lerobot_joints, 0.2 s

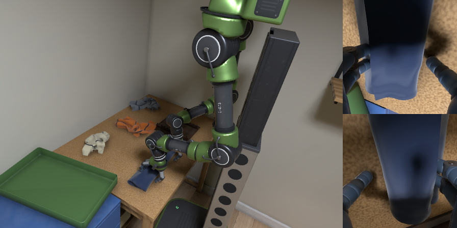R joints -50 -16 92 18 -89 55, 249 -25 34, 30 -4 -95, 94 -13 31, 78, tips 0 -48 145, 12 47 147, -12 47 147. L joints -14 -26 99 2 -93 5, 274 174 36, 34 -5 -94, -93 13 -34, 76, tips 0 46 145, 12 -46 146, -12 -47 146. Torso joints 816. Base. Camera -36 956 939, 25 -81 -52, -92 -37 13
{"right_j1.pos": -49.7, "right_j2.pos": -15.6, "right_j3.pos": 91.7, "right_j4.pos": 18.4, "right_j5.pos": -88.7, "right_j6.pos": 55.0, "right_grip.pos": 62, "right_thumb_x.pos": 0.0, "right_thumb_y.pos": -47.5, "right_thumb_z.pos": 145.4, "right_index_x.pos": 11.5, "right_index_y.pos": 47.4, "right_index_z.pos": 146.6, "right_middle_x.pos": -11.5, "right_middle_y.pos": 47.3, "right_middle_z.pos": 146.6, "left_j1.pos": -13.6, "left_j2.pos": -25.7, "left_j3.pos": 99.1, "left_j4.pos": 2.1, "left_j5.pos": -93.2, "left_j6.pos": 5.2, "left_grip.pos": 60, "left_thumb_x.pos": 0.0, "left_thumb_y.pos": 45.9, "left_thumb_z.pos": 145.3, "left_index_x.pos": 11.5, "left_index_y.pos": -46.5, "left_index_z.pos": 146.4, "left_middle_x.pos": -11.5, "left_middle_y.pos": -47.0, "left_middle_z.pos": 146.4, "t1.pos": 815.9, "forward.pos": 0.0, "left.pos": 0.0, "turn_left.pos": 0.0}

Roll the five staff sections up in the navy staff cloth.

{"right_j1.pos": -51.2, "right_j2.pos": -16.3, "right_j3.pos": 92.2, "right_j4.pos": 19.2, "right_j5.pos": -88.3, "right_j6.pos": 56.3, "right_grip.pos": 62, "right_thumb_x.pos": 0.0, "right_thumb_y.pos": -47.2, "right_thumb_z.pos": 145.4, "right_index_x.pos": 11.5, "right_index_y.pos": 47.4, "right_index_z.pos": 146.7, "right_middle_x.pos": -11.5, "right_middle_y.pos": 46.4, "right_middle_z.pos": 146.6, "left_j1.pos": -14.1, "left_j2.pos": -26.7, "left_j3.pos": 99.5, "left_j4.pos": 2.1, "left_j5.pos": -93.5, "left_j6.pos": 5.8, "left_grip.pos": 58, "left_thumb_x.pos": 0.0, "left_thumb_y.pos": 46.2, "left_thumb_z.pos": 145.3, "left_index_x.pos": 11.5, "left_index_y.pos": -44.8, "left_index_z.pos": 146.6, "left_middle_x.pos": -11.5, "left_middle_y.pos": -44.7, "left_middle_z.pos": 145.9, "t1.pos": 815.8, "forward.pos": -0.1, "left.pos": 0.0, "turn_left.pos": 0.0}
